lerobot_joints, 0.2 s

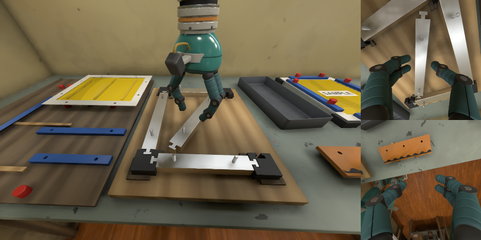R joints 98 108 -95 119 -77 78 -62, 333 -432 199, -1 0 -100, 1 -100 0, 59, tips 0 -39 146, 12 38 147, -12 38 147. L joints 81 36 -73 98 81 -85 -32, 422 33 82, -2 -4 -100, 34 94 -4, 41, tips 0 30 145, 12 -29 146, -12 -29 147. Torso joints 484. Base. Head 12 41. Camera 191 17 247, 74 15 -66, 20 -98 0
{"right_j1.pos": 98.3, "right_j2.pos": 108.5, "right_j3.pos": -95.2, "right_j4.pos": 119.2, "right_j5.pos": -76.9, "right_j6.pos": 78.0, "right_j7.pos": -62.2, "right_grip.pos": 47, "right_thumb_x.pos": 0.0, "right_thumb_y.pos": -38.9, "right_thumb_z.pos": 145.5, "right_index_x.pos": 11.5, "right_index_y.pos": 37.6, "right_index_z.pos": 146.5, "right_middle_x.pos": -11.5, "right_middle_y.pos": 37.6, "right_middle_z.pos": 146.5, "left_j1.pos": 81.4, "left_j2.pos": 36.5, "left_j3.pos": -72.7, "left_j4.pos": 98.3, "left_j5.pos": 81.3, "left_j6.pos": -85.0, "left_j7.pos": -32.2, "left_grip.pos": 33, "left_thumb_x.pos": 0.0, "left_thumb_y.pos": 29.7, "left_thumb_z.pos": 144.9, "left_index_x.pos": 11.5, "left_index_y.pos": -28.7, "left_index_z.pos": 146.4, "left_middle_x.pos": -11.5, "left_middle_y.pos": -28.6, "left_middle_z.pos": 146.6, "t1.pos": 483.6, "forward.pos": 0.0, "left.pos": 0.0, "turn_left.pos": 0.0, "pan.pos": 11.5, "tilt.pos": 41.4}

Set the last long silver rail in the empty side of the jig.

{"right_j1.pos": 98.3, "right_j2.pos": 108.5, "right_j3.pos": -95.2, "right_j4.pos": 119.2, "right_j5.pos": -76.9, "right_j6.pos": 78.1, "right_j7.pos": -62.3, "right_grip.pos": 48, "right_thumb_x.pos": 0.0, "right_thumb_y.pos": -39.5, "right_thumb_z.pos": 145.5, "right_index_x.pos": 11.5, "right_index_y.pos": 38.4, "right_index_z.pos": 146.6, "right_middle_x.pos": -11.5, "right_middle_y.pos": 38.4, "right_middle_z.pos": 146.6, "left_j1.pos": 80.4, "left_j2.pos": 35.8, "left_j3.pos": -73.5, "left_j4.pos": 97.6, "left_j5.pos": 80.1, "left_j6.pos": -84.1, "left_j7.pos": -32.3, "left_grip.pos": 33, "left_thumb_x.pos": 0.0, "left_thumb_y.pos": 29.8, "left_thumb_z.pos": 144.9, "left_index_x.pos": 11.5, "left_index_y.pos": -29.5, "left_index_z.pos": 146.3, "left_middle_x.pos": -11.5, "left_middle_y.pos": -29.5, "left_middle_z.pos": 146.5, "t1.pos": 483.6, "forward.pos": 0.0, "left.pos": 0.0, "turn_left.pos": 0.0, "pan.pos": 11.5, "tilt.pos": 41.3}
